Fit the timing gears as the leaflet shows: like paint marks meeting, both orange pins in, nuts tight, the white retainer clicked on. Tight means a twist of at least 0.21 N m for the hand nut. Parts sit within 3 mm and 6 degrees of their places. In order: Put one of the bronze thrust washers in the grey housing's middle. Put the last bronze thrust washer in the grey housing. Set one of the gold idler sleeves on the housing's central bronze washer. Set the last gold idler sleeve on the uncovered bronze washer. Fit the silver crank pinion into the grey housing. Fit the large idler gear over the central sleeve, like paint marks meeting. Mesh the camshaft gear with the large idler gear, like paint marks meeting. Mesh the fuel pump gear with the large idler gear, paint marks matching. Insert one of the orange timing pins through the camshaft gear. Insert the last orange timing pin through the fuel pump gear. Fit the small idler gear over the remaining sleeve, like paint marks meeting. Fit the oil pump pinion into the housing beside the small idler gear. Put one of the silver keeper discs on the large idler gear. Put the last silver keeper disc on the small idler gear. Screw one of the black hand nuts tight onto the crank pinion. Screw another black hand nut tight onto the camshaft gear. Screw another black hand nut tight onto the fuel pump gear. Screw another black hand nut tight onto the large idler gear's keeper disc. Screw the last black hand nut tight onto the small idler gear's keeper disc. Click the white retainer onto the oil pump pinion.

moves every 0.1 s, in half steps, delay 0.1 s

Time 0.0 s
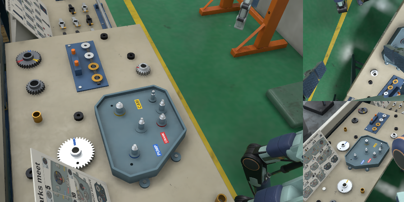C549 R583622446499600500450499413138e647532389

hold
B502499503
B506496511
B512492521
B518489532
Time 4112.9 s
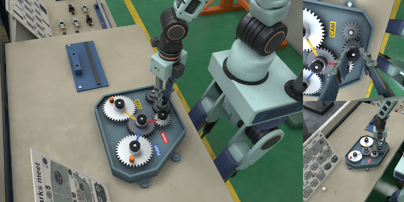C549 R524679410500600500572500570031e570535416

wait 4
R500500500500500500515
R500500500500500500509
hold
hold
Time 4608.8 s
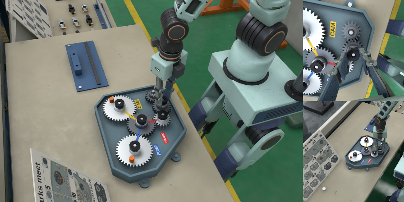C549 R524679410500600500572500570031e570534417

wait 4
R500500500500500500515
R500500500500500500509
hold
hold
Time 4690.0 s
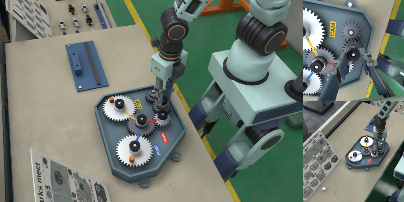C549 R524679410500600500572500570032e570534417

hold
hold
hold
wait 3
R500500500500500500515
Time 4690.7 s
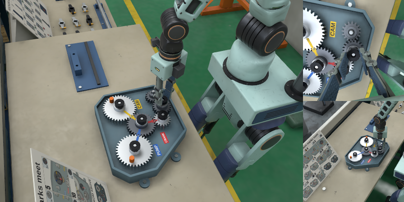C549 R524679410500600500572500570031e570534417

R500500500500500500509
hold
hold
hold
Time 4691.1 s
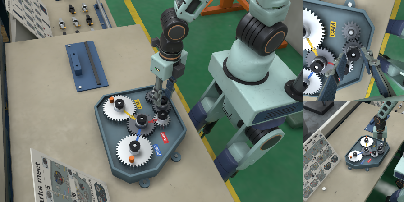C549 R524679410500600500572500570040e570534417

hold
hold
hold
R500500500500500500478
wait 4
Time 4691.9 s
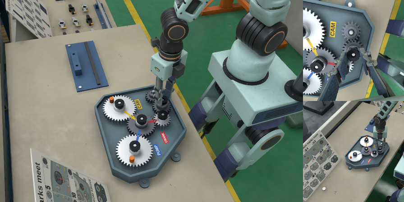C549 R524679410500600500572500570032e570534417

hold
hold
hold
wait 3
R500500500500500500514
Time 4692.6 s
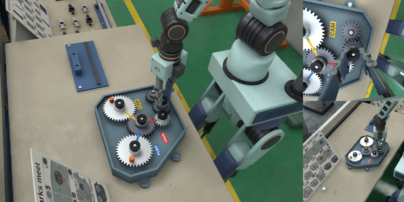C549 R524679410500600500572500570031e570534417

R500500500500500500509
hold
hold
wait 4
R500500500500500500478
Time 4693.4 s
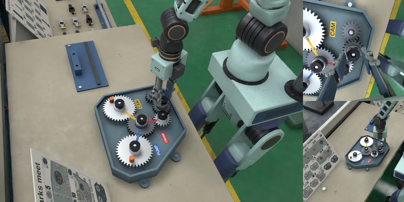C549 R524679410500600500572500570041e570534417

hold
hold
hold
hold
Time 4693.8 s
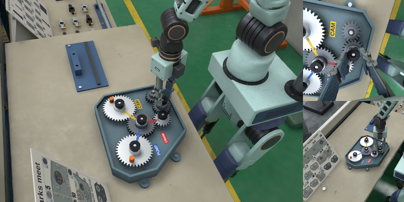C549 R524679410500600500572500570032e570534417

hold
hold
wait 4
R500500500500500500514
R500500500500500500509
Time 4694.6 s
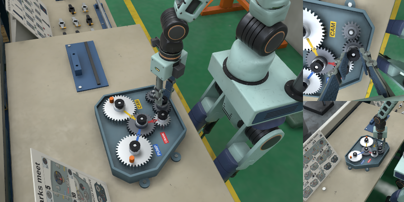C549 R524679410500600500572500570031e570534417

hold
hold
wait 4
R500500500500500500478
hold
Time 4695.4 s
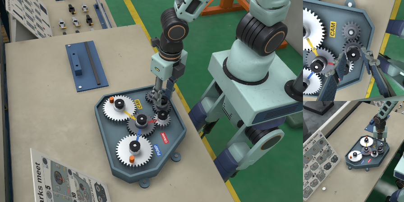C549 R524679410500600500572500570040e570534417

hold
hold
hold
hold
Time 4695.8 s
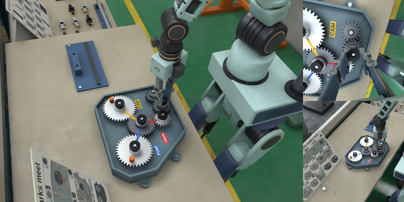C549 R524679410500600500572500570032e570534417

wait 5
R500500500500500500514
R500500500500500500509
hold
hold
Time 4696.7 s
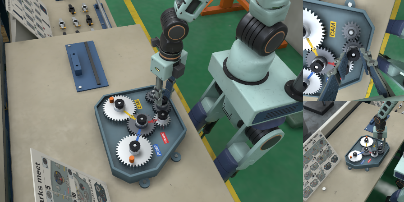C549 R524679410500600500572500570038e570534417

hold
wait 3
R500500500500500500478
hold
hold
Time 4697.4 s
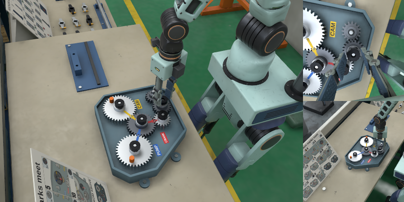C549 R524679410500600500572500570037e570534417

hold
hold
hold
hold
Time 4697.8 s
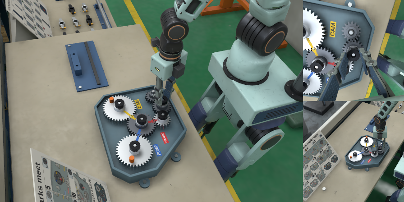C549 R524679410500600500572500570031e570534417

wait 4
R500500500500500500515
R500500500500500500509
hold
hold
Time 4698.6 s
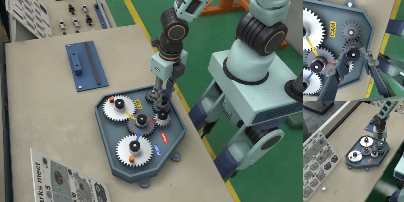C549 R524679410500600500572500570043e570534417

hold
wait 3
R500500500500500500478
hold
hold
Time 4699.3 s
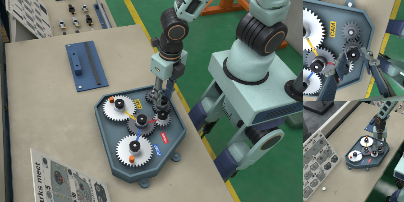C549 R524679410500600500572500570038e570534417

hold
hold
hold
hold
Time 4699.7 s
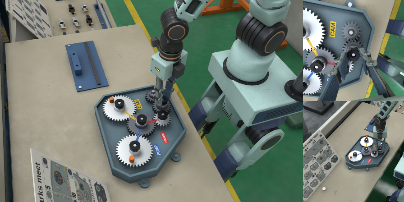C549 R524679410500600500572500570031e570534417

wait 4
R500500500500500500515
R500500500500500500509
hold
hold
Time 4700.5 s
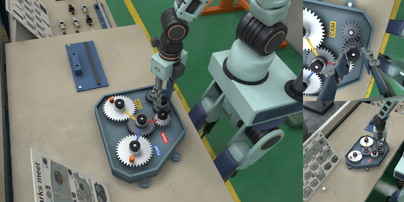C549 R524679410500600500572500570040e570534417

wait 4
R500500500500500500478
hold
hold
hold
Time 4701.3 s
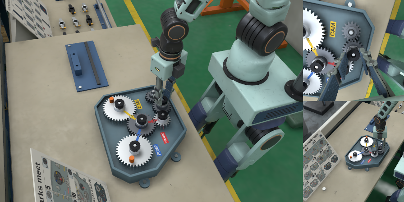C549 R524679410500600500572500570032e570534417

hold
hold
hold
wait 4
R500500500500500500515
